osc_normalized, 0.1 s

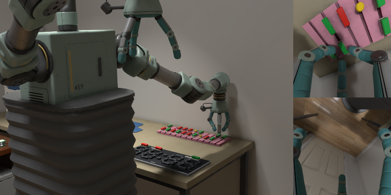R 382 -65 507, 0 0 -100, 0 100 0, 142, tips 0 -82 147, 71 41 147, -71 41 147. L 158 789 55, 0 0 -100, -100 4 0, 30, tips 0 23 147, 20 -12 146, -20 -11 146. Base. Camera 948 -781 590, -60 77 -21, 79 61 -3

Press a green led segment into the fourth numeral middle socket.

[0.000, 0.000, 0.000, 0.000, 0.000, 0.000, -1.00, 0.000, 0.000, 0.000, 0.000, 0.000, 0.000, 0.000, 0.000, 0.000, 0.005, -0.006, -0.051, 0.000, 0.000, 0.000, 0.58, 0.000, 0.000, 0.000, 0.000, 0.000, 0.000, 0.000, 0.000, 0.000, 0.000, 0.000, 0.000]
